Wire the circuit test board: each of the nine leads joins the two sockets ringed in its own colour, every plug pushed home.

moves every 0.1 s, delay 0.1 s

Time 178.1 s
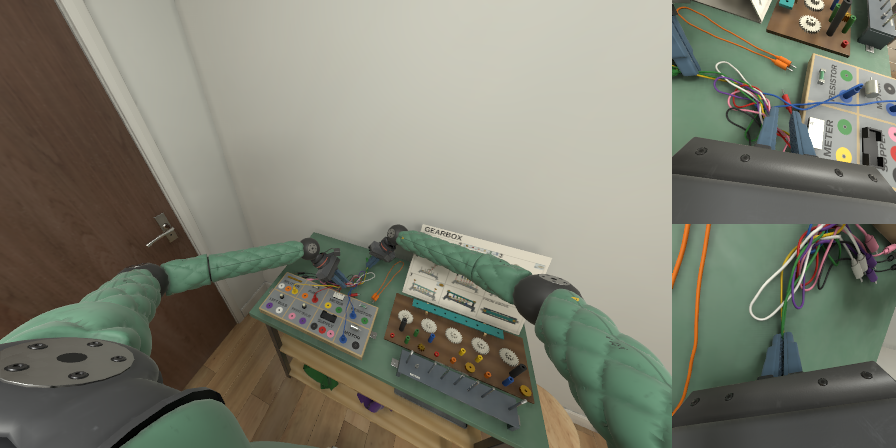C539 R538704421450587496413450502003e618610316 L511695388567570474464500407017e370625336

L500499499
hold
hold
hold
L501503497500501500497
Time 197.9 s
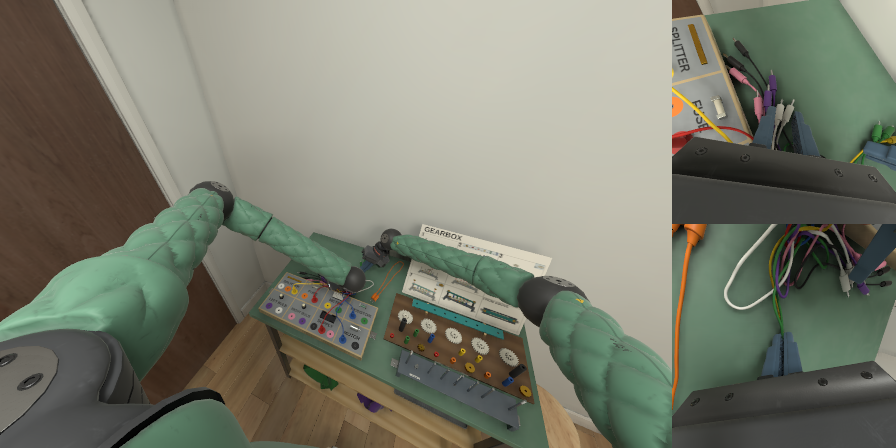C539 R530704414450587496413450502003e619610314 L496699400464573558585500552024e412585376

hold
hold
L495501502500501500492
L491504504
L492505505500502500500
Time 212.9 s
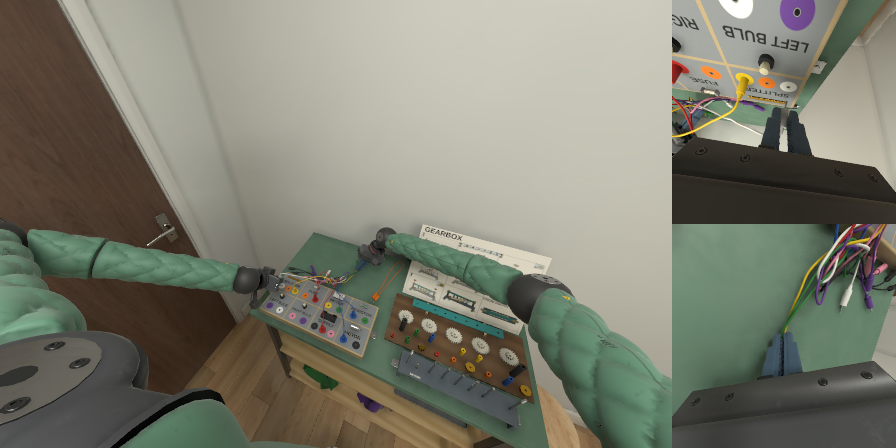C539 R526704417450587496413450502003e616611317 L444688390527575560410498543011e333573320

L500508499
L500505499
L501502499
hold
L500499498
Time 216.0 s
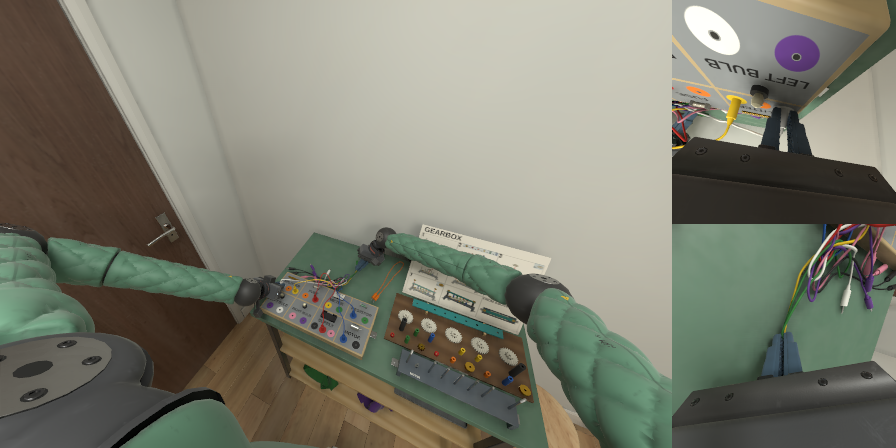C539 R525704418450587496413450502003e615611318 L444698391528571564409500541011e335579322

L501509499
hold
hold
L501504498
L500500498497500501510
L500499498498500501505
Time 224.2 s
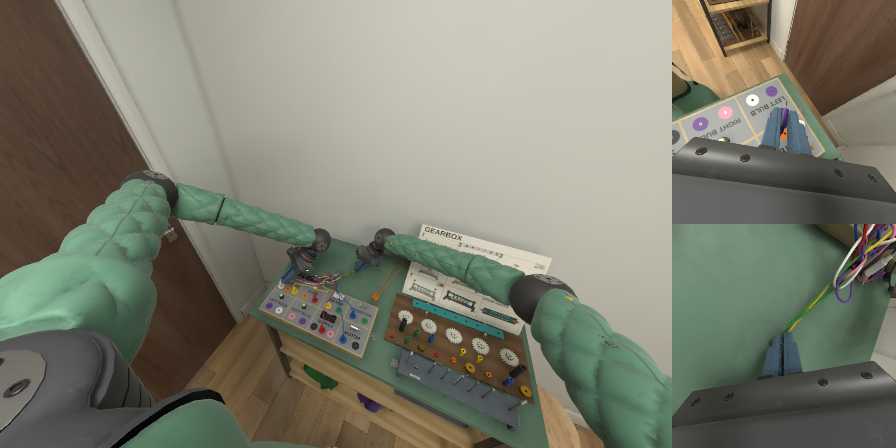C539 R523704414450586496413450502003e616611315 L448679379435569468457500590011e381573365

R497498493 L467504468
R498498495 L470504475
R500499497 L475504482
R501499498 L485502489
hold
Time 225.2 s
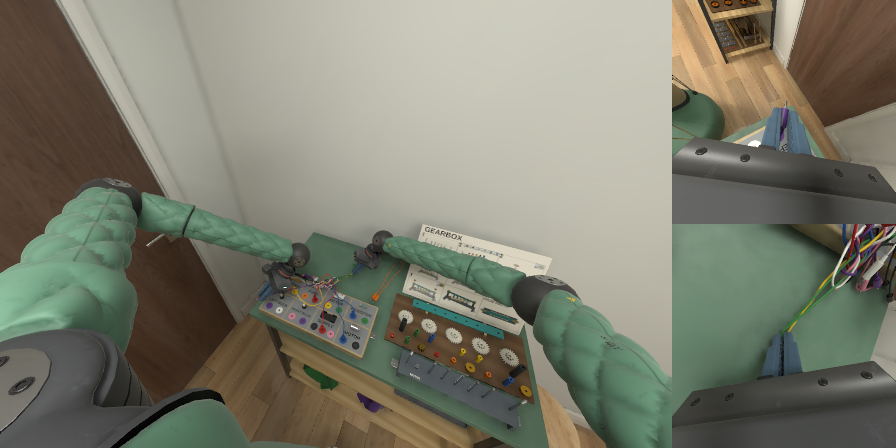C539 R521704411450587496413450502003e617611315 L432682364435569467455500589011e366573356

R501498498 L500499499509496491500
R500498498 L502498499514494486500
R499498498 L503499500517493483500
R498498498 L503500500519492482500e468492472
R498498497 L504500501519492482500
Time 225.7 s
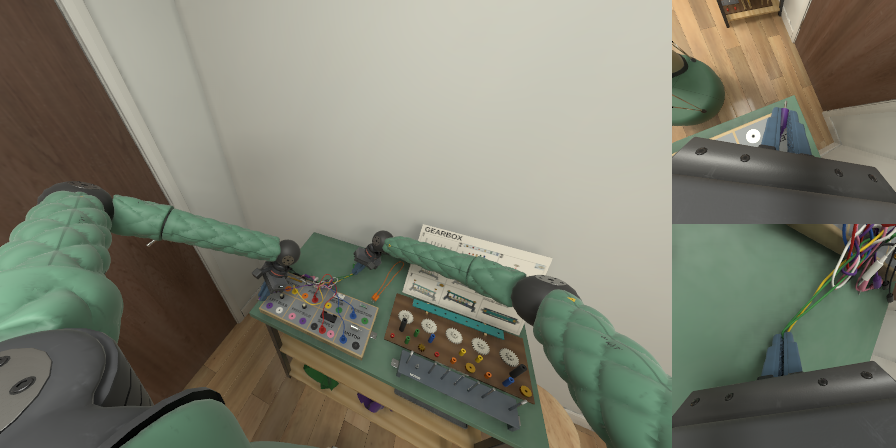C539 R521704411450587496413450502003e617611315 L432682365453585477446493584011e354570346

R497498497 L504501501519492482500
R497499497 L504502501519492482500
R497499497 L504502501520491481500
R498498497 L504502501520491481500
R498498497 L503502500519492481500
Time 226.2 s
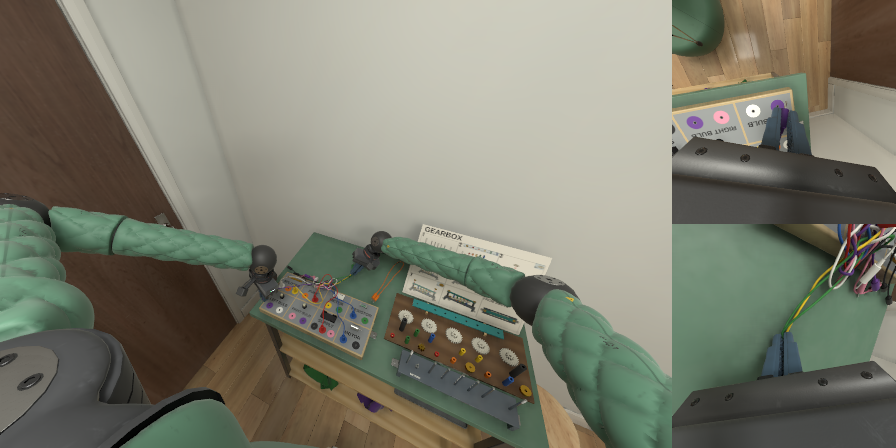C539 R519704411450587496413450502003e617611316 L435684366485599506429486569011e338567328

R498498498 L503502501519493482500
L502503501520492482500
R500499499 L503503500520492481500
R500499498 L502502500519493482500
L502502500518493483500
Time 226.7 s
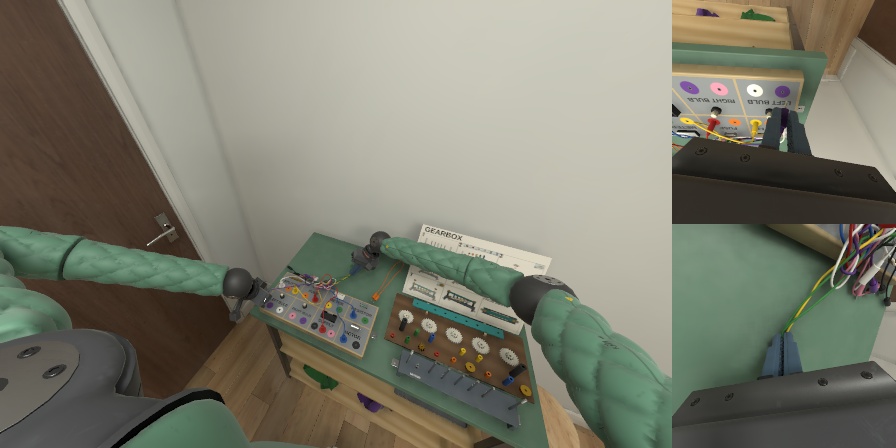C539 R518704411450587496413450502003e617611316 L436686367514591540415491552011e328566313

L502503499515494486500
L502504499512495489500
L502506499507497493500
L501507498
L500505498
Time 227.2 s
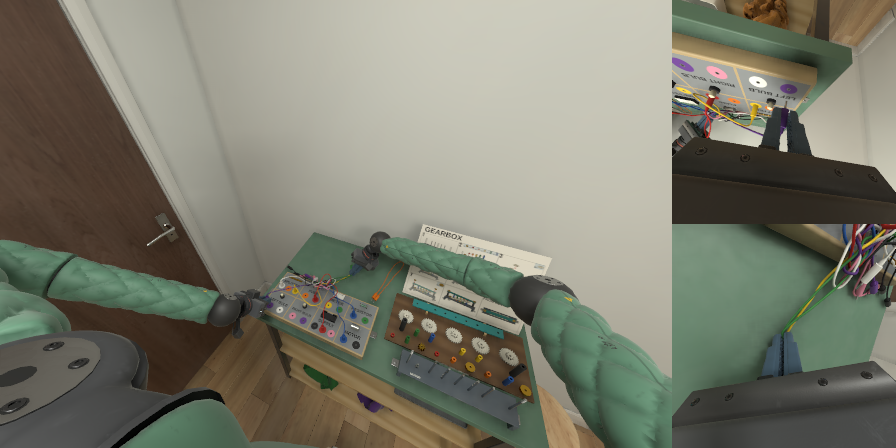C539 R518704411450587496413450502003e617611316 L437689367528573562409500541011e327568310

L501502498
L501500498
hold
L500499499
hold
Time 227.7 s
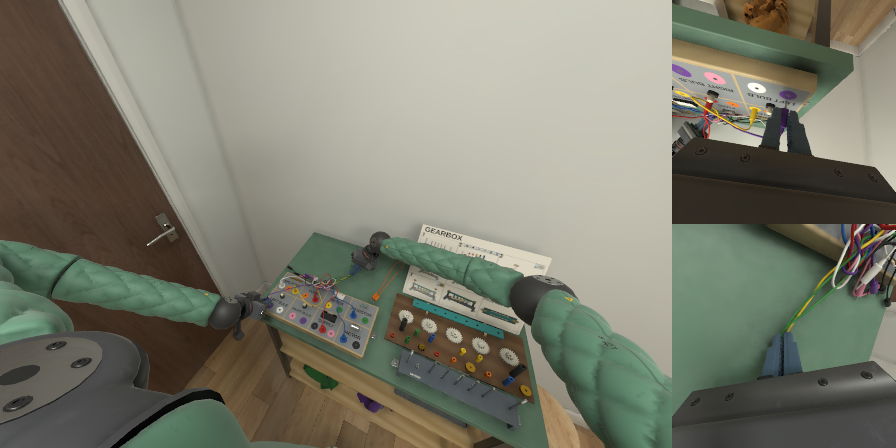C539 R518704410450587496413450502003e617611316 L437691367528573562409501541011e328569311

L501498499501500500500
hold
hold
L500499498
hold
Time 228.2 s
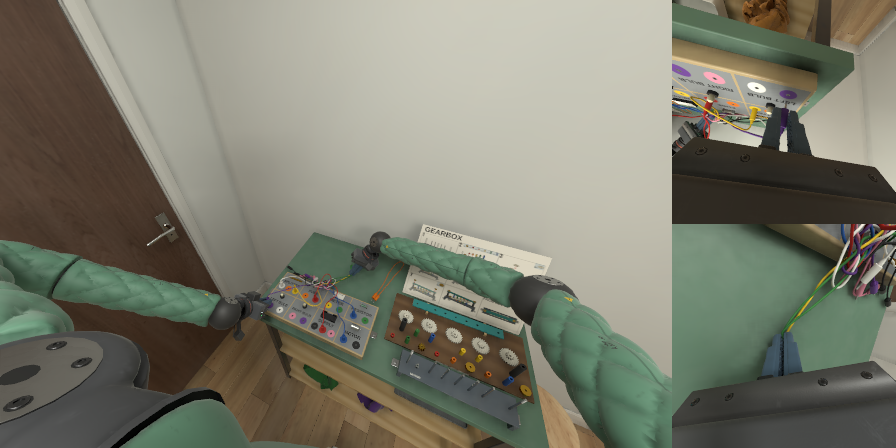C539 R518704410450587496413450502003e617611316 L437691367528573563409500541011e328569311

hold
R501498499
hold
hold
hold
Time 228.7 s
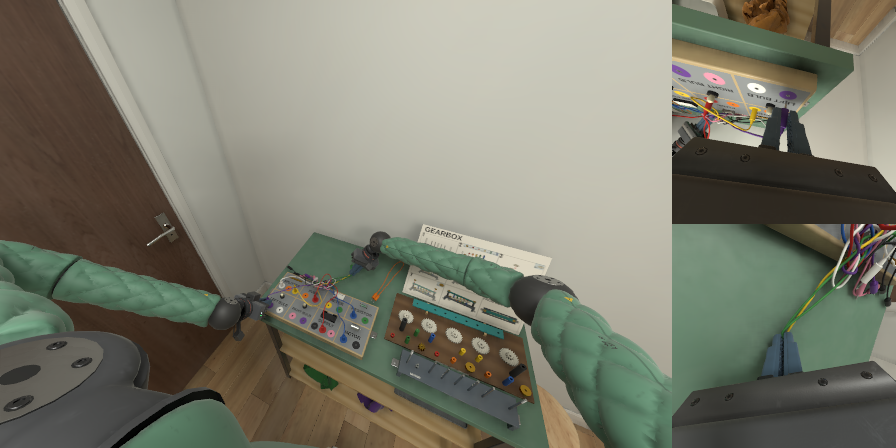C539 R518704411450587496413450502003e617611316 L437692367528573563409500541011e328569311

L500502499
L500505500
L500506500e505502510
L500506499e506503510
L500507499
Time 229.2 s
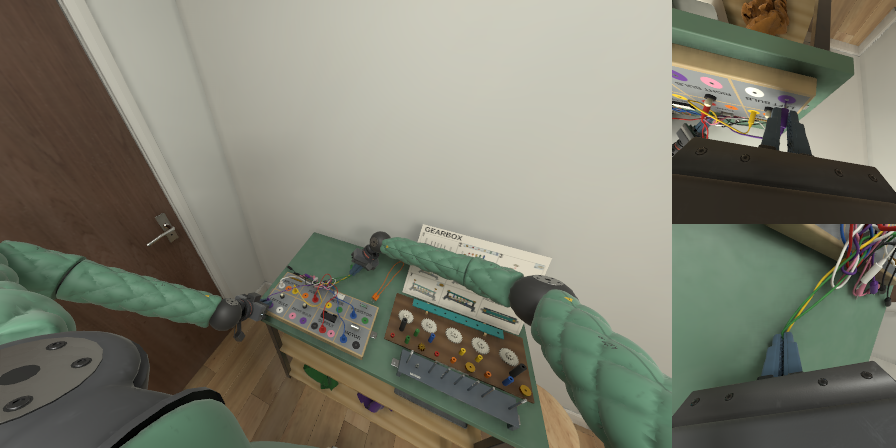C539 R518704411450587496413450502003e617611316 L437694368529573563409500541011e329570313

L500510498
L500510498
L500510498
L500508499
hold
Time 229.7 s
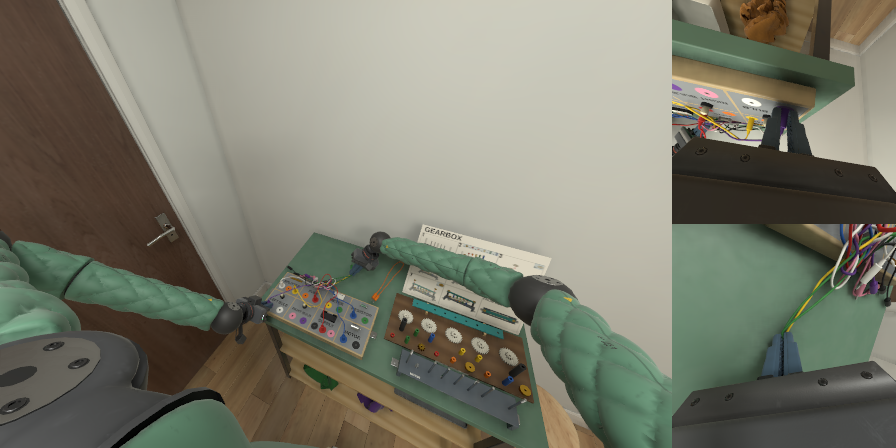C539 R518704411450587496413450502003e616612317 L436698368529571564409500541011e330572315

L500506499
hold
hold
L500504498
L500500498498500501510
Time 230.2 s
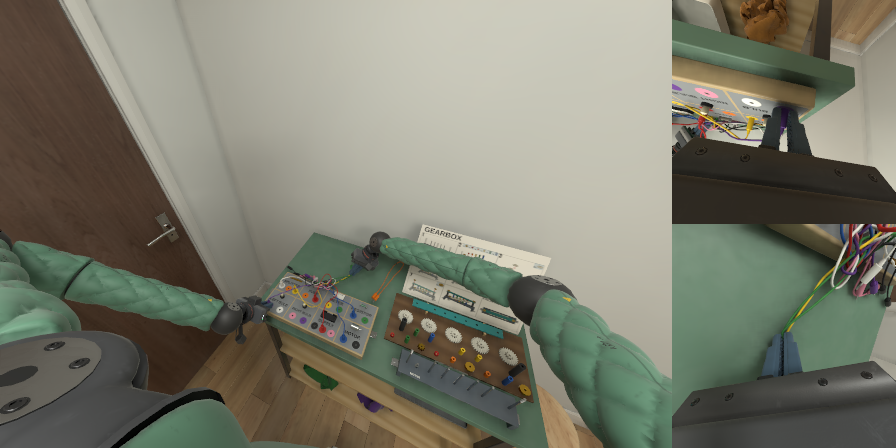C539 R518704411450587496413450502003e616612317 L436698368529571564409500541011e330572316

R501498499 L500499498498500501506
hold
hold
hold
L499490495
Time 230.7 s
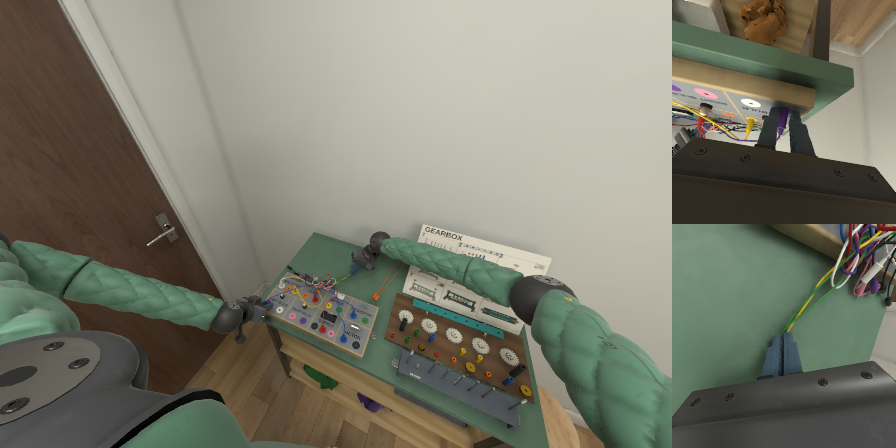C539 R519704410450587496413450502003e617611316 L436698367529572563409500541017e330572315

L497478490
L497471489502508504500
L498469493504520510500
L500469498506527514500
L503471502506528514500
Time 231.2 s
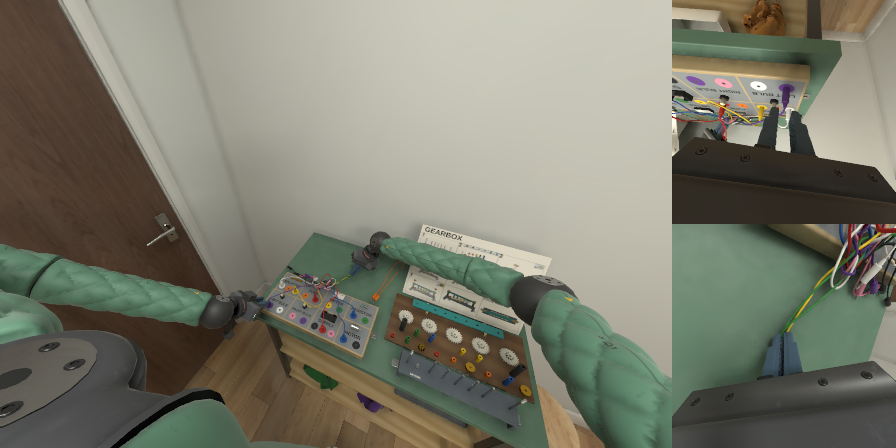C539 R519704411450587496413450502003e617611316 L435685364533573559419490558017e325565306

L507472505506528514500
L509476507506527513500
L512478509506526513500
L515481511506526513500
L516483513506527514500
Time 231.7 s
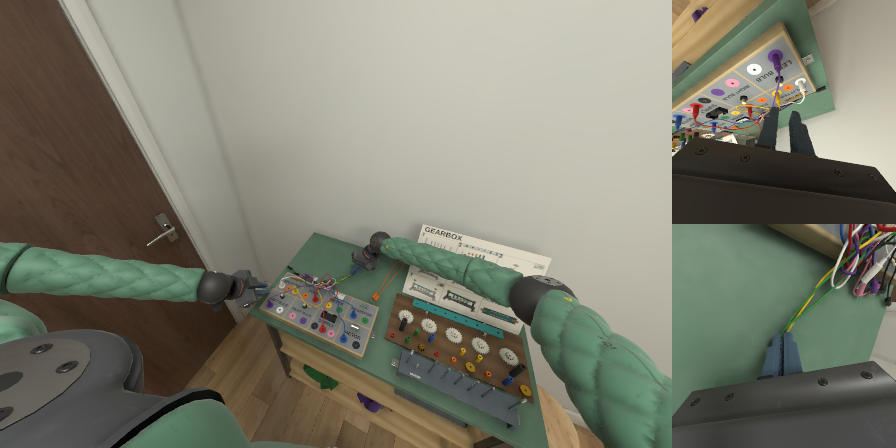C539 R519704411450587496413450502003e617612316 L440672369541577548463466586017e321559299

L518485514506527514500
L520487515506528514507
L522490516506529514500
L524492516507529515500
L524494517507530516500e521509539
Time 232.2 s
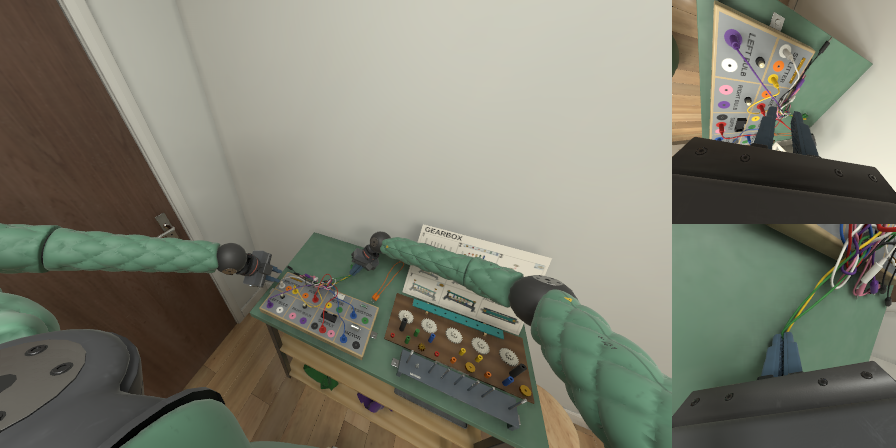C539 R519704411450587496413450502003e617611316 L450666378542584534521454586024e325562307

L524495518507530516500
L526496519507532516500
L527499517506532516500
L525502517507530515500
L525503516507530515500
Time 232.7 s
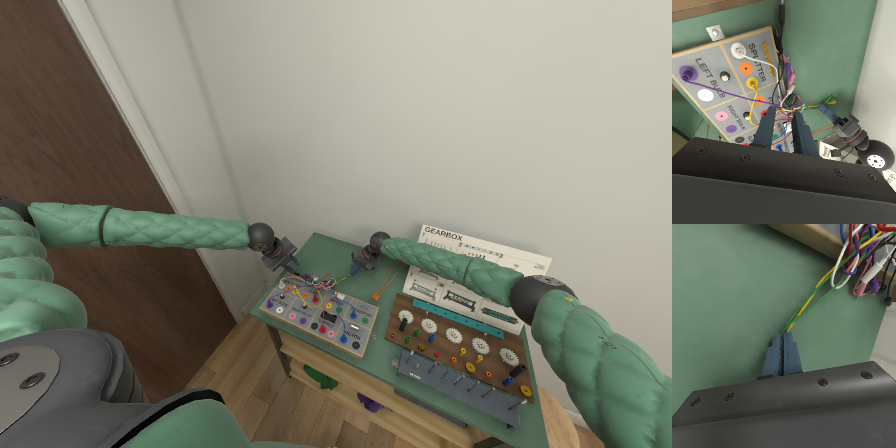C539 R518704410450587496413450502003e617611316 L463665388533592523575460552024e336565326

L524507515507530516500
L523509515507530516500e538504541
L521514513507530515500e538503538
L519517511507530515500
L514524508506528515500
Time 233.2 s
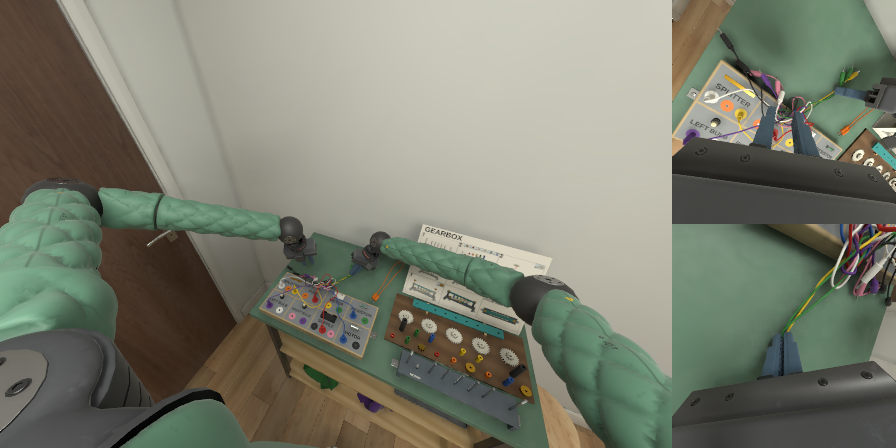C539 R518704410450587496413450502003e617611316 L475672397517596520599483496024e353568346

L509528505505525513500
L506531501504518509500
L503531500
L501522498
L500507498
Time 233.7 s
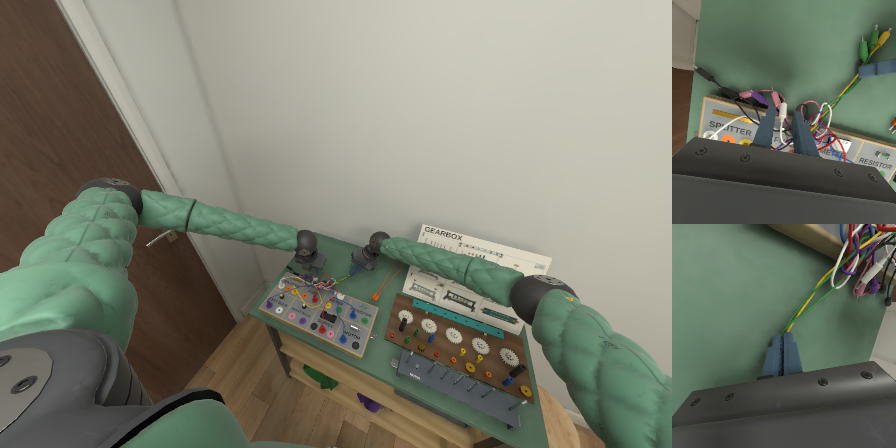C539 R518704410450587496413450502003e616611315 L478688399508597522594501465024e366573356

hold
hold
hold
hold
hold
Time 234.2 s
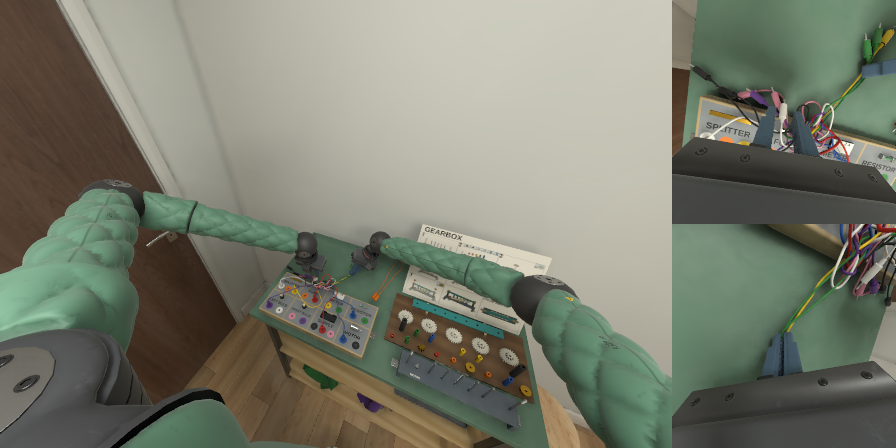C539 R518704410450587496413450502003e617611316 L478689399508597523594500466024e367574356

hold
L501505498497498501493
L501512497495496502500e516506510
L502516498495496502500e518507511
L503516498496497501500e516509509
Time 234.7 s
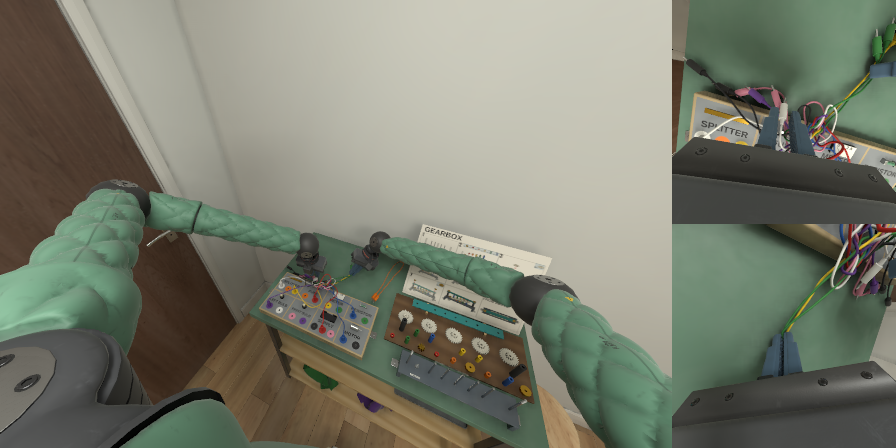C539 R518704410450587496413450502003e616611316 L479694399505598517595500470017e371576359

L502515498e513509507
L501510498
L500504498
hold
L500499498
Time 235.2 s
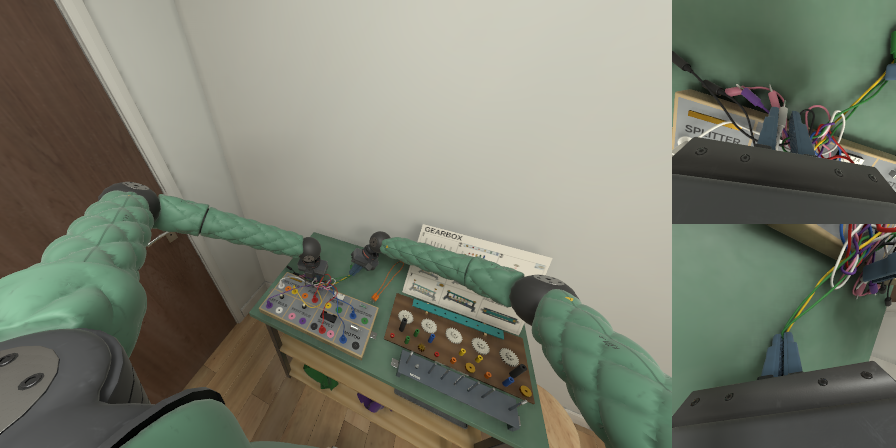C539 R518704410450587496413450502003e616611315 L479699398505599515596500471017e373578360

L500499499500500500484
hold
hold
hold
hold
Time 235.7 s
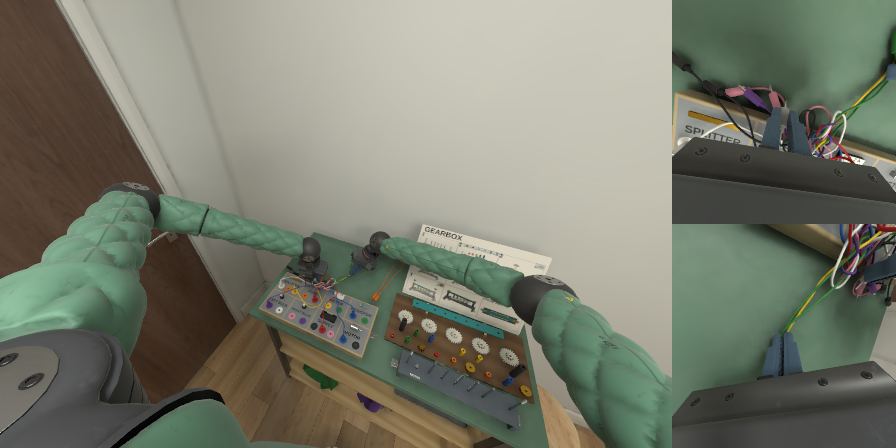C539 R518704410450587496413450502003e616611316 L479699398505599515596500471011e373578360

hold
hold
hold
L500492498500493497500
L499486497500484493500
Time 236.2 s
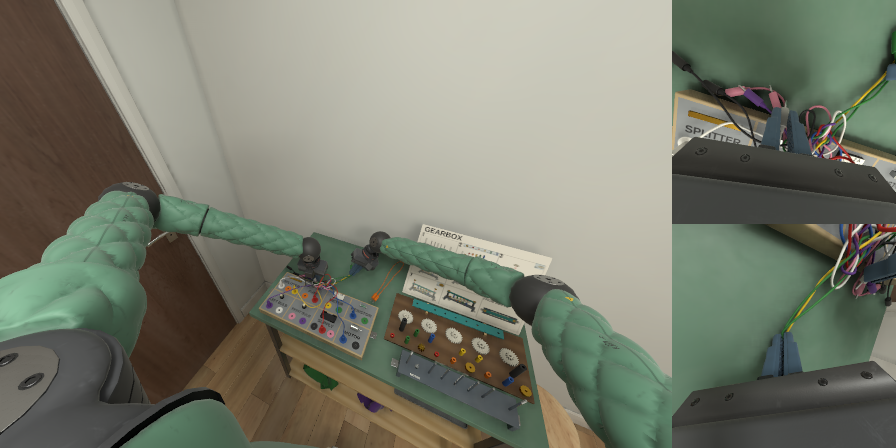C539 R518704410450587496413450502003e616611315 L479699398505599515596499472011e373578360

L498484497500476489500
L498484496501471486500
L498485496501470485500
L497485495500469485500
L497485494500468485500
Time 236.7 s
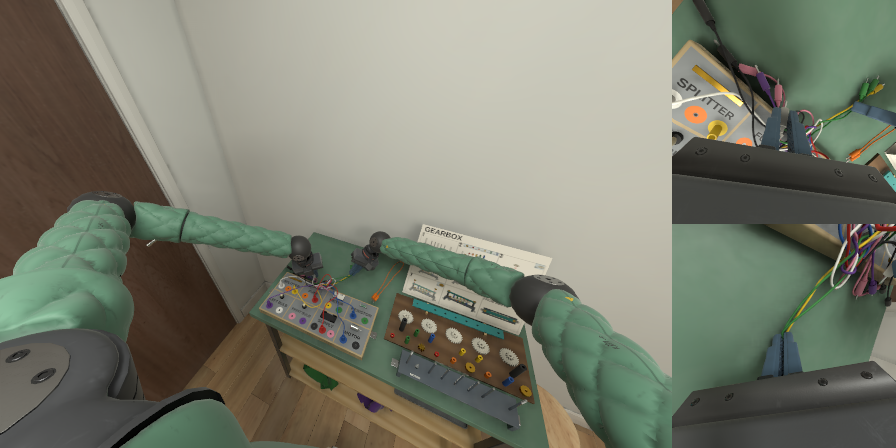C539 R518704410450587496413450502003e617611316 L478691397519596522595476521011e362579351

L497486493500469485500
L497487491500468484500e486506485
L496488490501468485500
L495489489501468485500
L494491488500469485500
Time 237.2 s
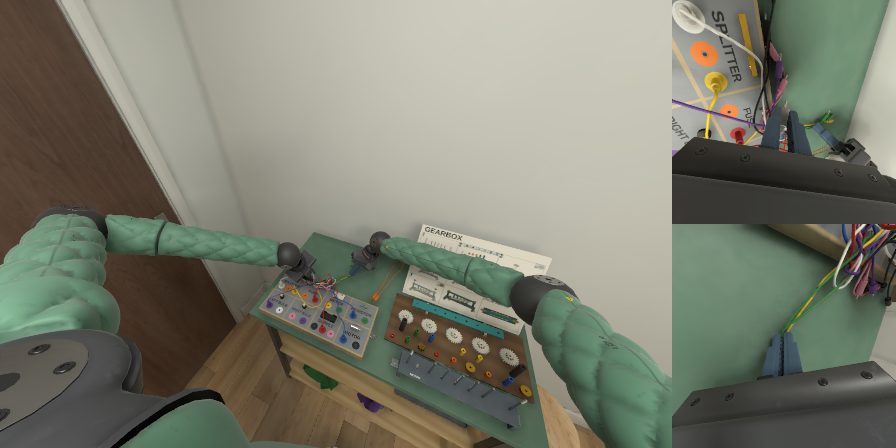C539 R518704410450587496413450502003e617611316 L475684393528588539552452571011e350583339

L494491487500469485500
L493493487500469485500
L493494487500468485500
L493495487500469485500e498511493
L492496486500469485500e500510495
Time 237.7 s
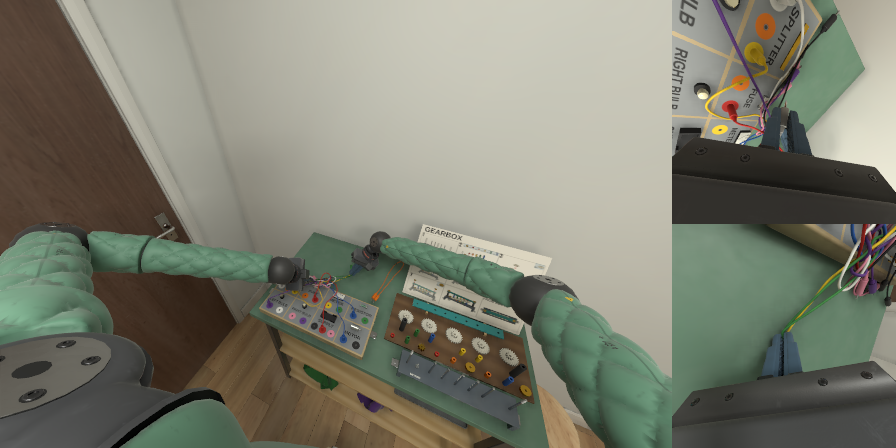C539 R518704410450587496413450502003e617611316 L472681387524581554495446584011e345587332

L492496486500468485500
L492496486500468485500
L492497487501469485500
R501498498 L492497487501469485500
R500499498 L491498486500468485500
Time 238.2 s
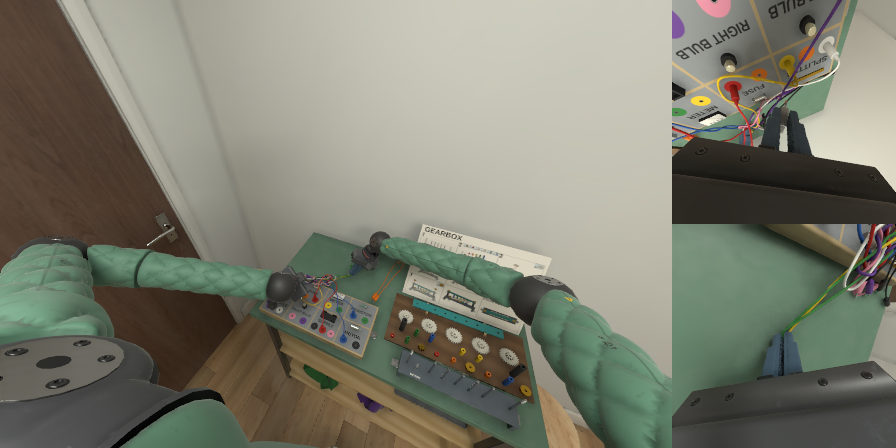C539 R518704410450586496413450502003e616611316 L467680381511575565435456562011e344594328

R498498497 L491498487500468486500e506515500
R496498495 L491498487500468485500e507515500
R496498494 L491498488500469485500e507515499
R495498494 L490499487500468485500e506516498
R495496495 L490499488500468486500e506515499
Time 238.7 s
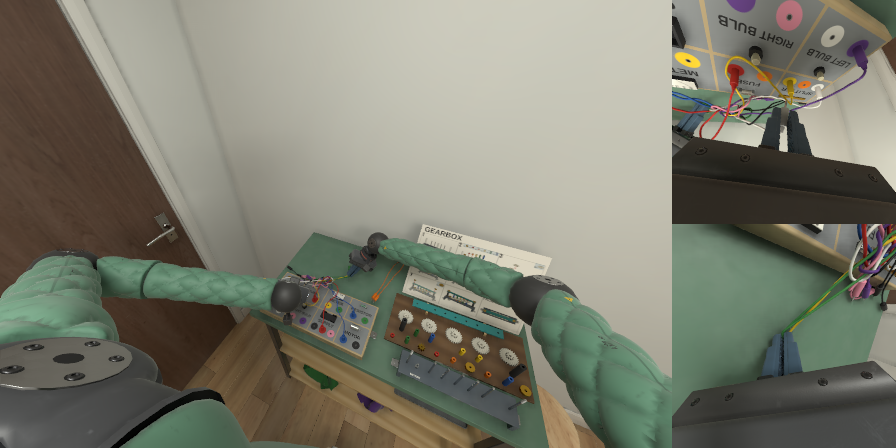C539 R515703408450587496413450502003e616611316 L462680375493575566403480512011e346602327

R494497494 L490500488500469486500e505513498
R492497492 L486501486501476489500
R490496490 L482502484501484493500
R488496489 L477505481500492497500
R488495489 L475508481500497499500
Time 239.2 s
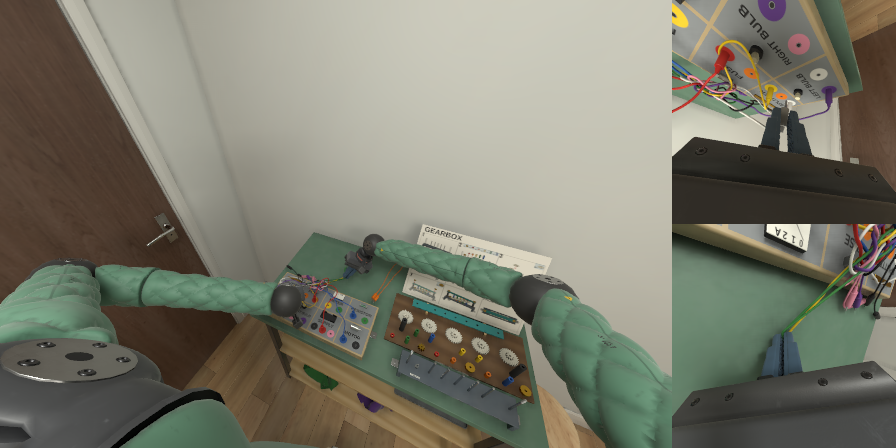C539 R509702404450586496413450502003e616611316 L453682367480577560405500469011e344605322

R492496492 L479513485
R498498497 L487517490
R501499499 L494515495
L498511497
L499506498
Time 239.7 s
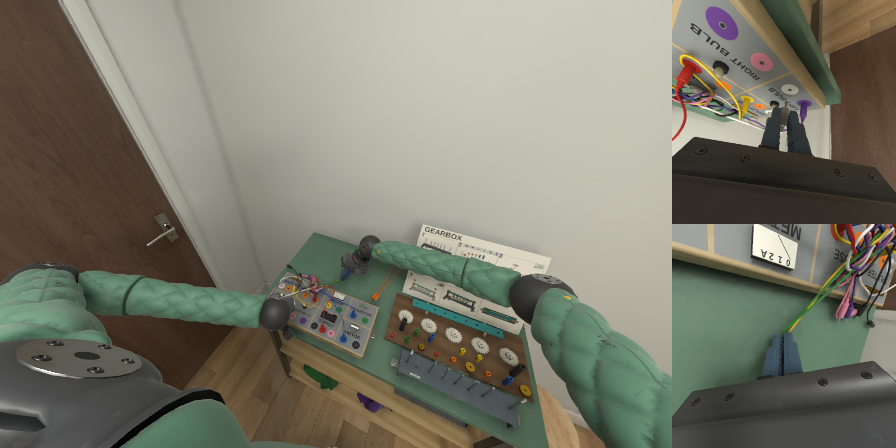C539 R507701402450587496413450502003e616611317 L448689363480577561405500468011e341604318

L499503498
hold
hold
hold
hold
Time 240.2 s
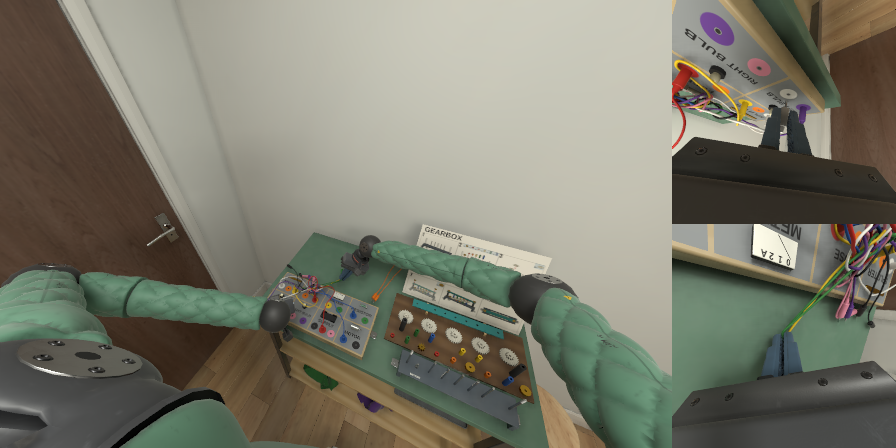C539 R507701402450587496413450502003e616611317 L447691363480577561405500468011e341604318

hold
hold
L499503498
L499507497
L499508497
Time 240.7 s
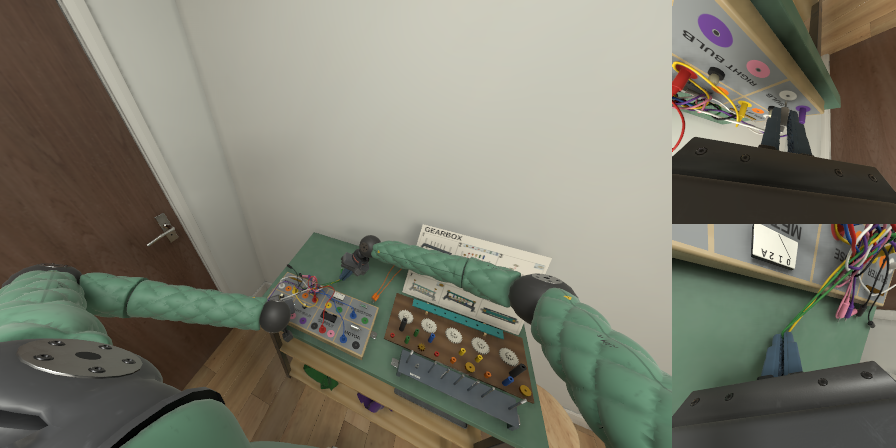C539 R507701402450587496413450502003e616611317 L447692363480577561405500468011e341605318

L499507498
L500508498
L500510498e504503504
L500511498
L500511498
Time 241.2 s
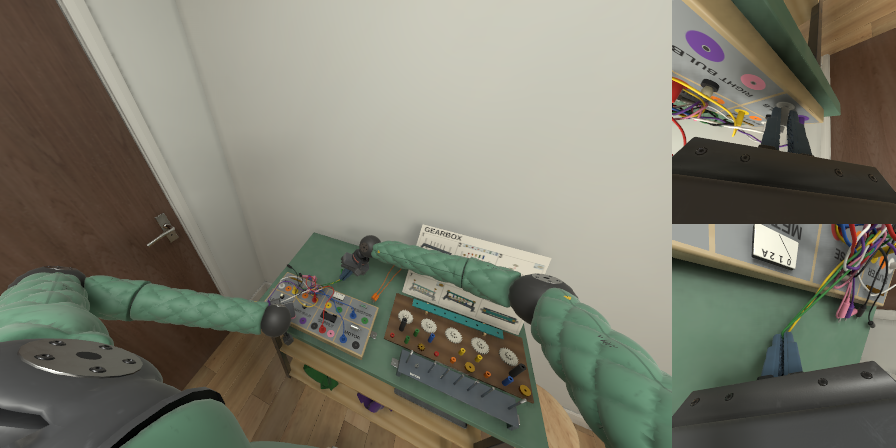C539 R507702402450587496413450502003e616611317 L447697363480576561405500468011e342607318

hold
hold
hold
L499509498
hold
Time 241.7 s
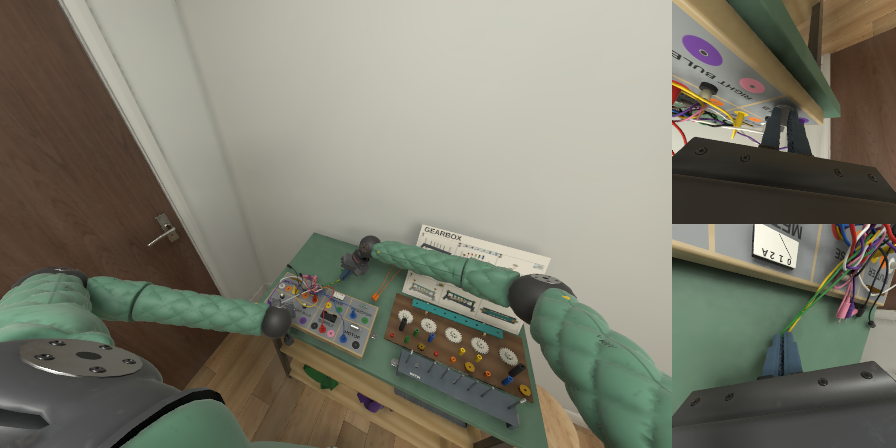C539 R507702403450587496413450502003e616611318 L447697363479576562405501468011e343608319

L499510498
hold
hold
L500505498
L500501498496501500510
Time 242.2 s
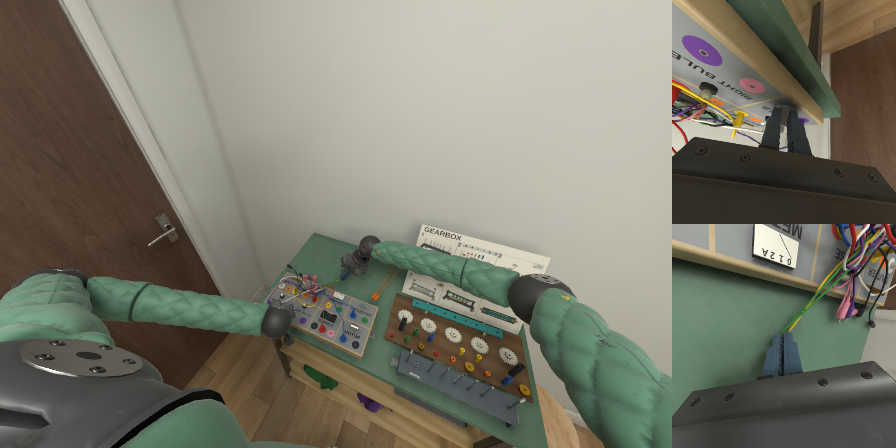C539 R507702403450587496413450502003e616611318 L447697364479575562405501468011e343608319

L500500498497500500505
L500500498498500500500
hold
L501496497
L503486493
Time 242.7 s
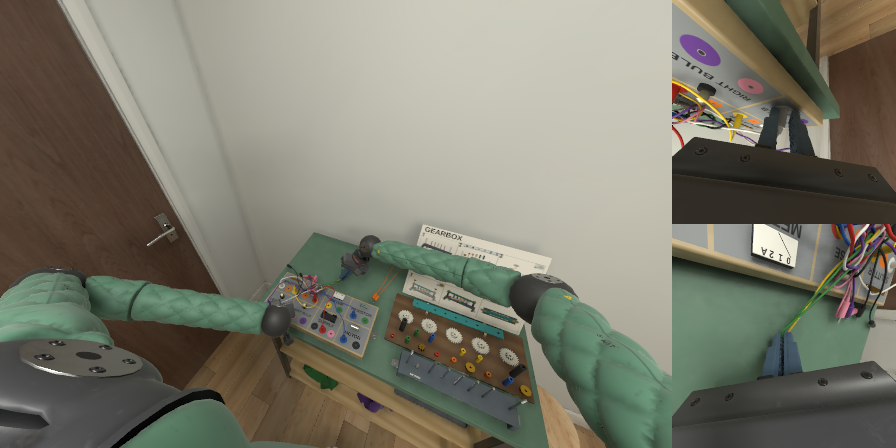C539 R507702402450587496413450502003e617610317 L447697362480577560405500468016e343607318

L504475490500503502500
L503471491498513508500
L502471495497523514500
L501472499497528516500
L501473502496529517500
